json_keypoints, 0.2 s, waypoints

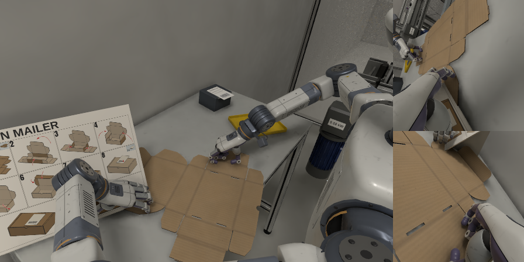R 453 -226 0, 1 1 -100, 80 60 2, 29, tips 15 17 107, 16 79 108, 6 43 74, -10 41 66, -22 39 59. L 594 155 16, 29 -13 -95, 63 77 9, 96, tips 11 36 107, 27 -123 112, 4 -130 108, -13 -131 104, -31 -125 83. Base. Camera 171 492 675, 41 -71 -57, -84 -54 7
{"right": {"points": [452.1, -227.8, 119.6, 433.8, -241.1, -0.7, 472.9, -211.7, 0.0], "thumb": [15.3, 17.0, 106.8], "index": [15.7, 78.7, 107.9], "middle": [6.0, 43.2, 74.4], "ring": [-10.0, 40.7, 65.7], "little": [-21.6, 39.3, 59.1]}, "left": {"points": [559.2, 169.8, 129.9, 631.2, 199.1, 21.6, 557.8, 110.0, 10.8], "thumb": [11.3, 35.7, 106.5], "index": [26.6, -123.4, 111.5], "middle": [4.1, -130.4, 108.3], "ring": [-12.8, -130.6, 104.3], "little": [-30.8, -125.1, 83.2]}, "base": [0.0, 0.0, 0.000]}

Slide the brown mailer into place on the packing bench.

{"right": {"points": [451.4, -226.9, 114.0, 431.2, -241.7, -6.0, 471.4, -211.8, -5.9], "thumb": [16.3, 16.8, 106.9], "index": [14.2, 81.4, 110.3], "middle": [6.0, 43.7, 74.8], "ring": [-10.0, 40.7, 65.8], "little": [-21.4, 39.3, 59.1]}, "left": {"points": [532.5, 182.0, 148.2, 606.6, 213.6, 42.0, 533.1, 125.0, 27.7], "thumb": [14.5, 35.8, 106.5], "index": [24.0, -127.6, 108.9], "middle": [4.2, -130.4, 108.4], "ring": [-12.7, -130.6, 104.3], "little": [-30.4, -124.8, 84.0]}, "base": [0.0, 0.1, 0.000]}
